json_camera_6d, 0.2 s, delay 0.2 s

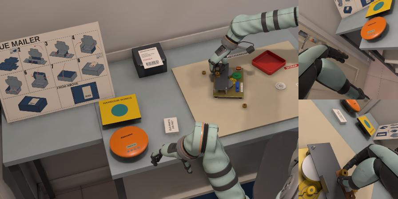R 261 -102 1688, 9 70 71, -93 31 -19, 7, tips 12 26 105, 13 53 106, 5 38 53. L 67 187 1251, 8 70 71, 91 23 -33, 81, tips 13 10 103, 18 -89 104, 3 -89 105. Base. Camera 1222, -8 -70 -71
{"right": {"position": [0.261, -0.102, 1.688], "rotation": [0.352, 0.644, -0.679, -0.931, 0.313, -0.186], "gripper": 0.007, "thumb": [0.012, 0.026, 0.105], "index": [0.013, 0.053, 0.106], "middle": [0.005, 0.038, 0.053]}, "left": {"position": [0.067, 0.187, 1.251], "rotation": [0.396, -0.679, 0.619, 0.915, 0.230, -0.332], "gripper": 0.081, "thumb": [0.013, 0.010, 0.103], "index": [0.018, -0.089, 0.104], "middle": [0.003, -0.089, 0.105]}, "base": [0.000, 0.000, 0.000]}

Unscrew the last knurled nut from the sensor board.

{"right": {"position": [0.261, -0.100, 1.687], "rotation": [-0.290, 0.700, -0.652, -0.953, -0.149, 0.264], "gripper": 0.010, "thumb": [0.012, 0.024, 0.105], "index": [0.013, 0.055, 0.105], "middle": [0.005, 0.037, 0.054]}, "left": {"position": [0.067, 0.187, 1.251], "rotation": [0.395, -0.679, 0.618, 0.915, 0.232, -0.331], "gripper": 0.081, "thumb": [0.013, 0.010, 0.103], "index": [0.018, -0.089, 0.104], "middle": [0.003, -0.089, 0.105]}, "base": [0.000, 0.000, 0.000]}
